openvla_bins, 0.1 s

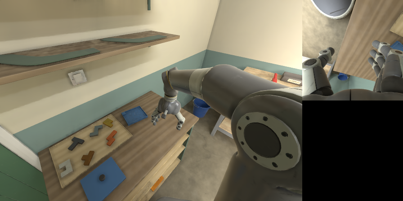R 92 126 675, 0 78 63, -90 -28 35, 109, tips 0 -68 176, 30 65 179, 0 65 179, -30 65 179. Base. Camera 736, 0 -78 -63

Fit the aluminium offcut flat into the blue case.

128 128 128 128 128 128 184 128 128 128 128 128 128 128 128 128 128 128 128 130 128 140
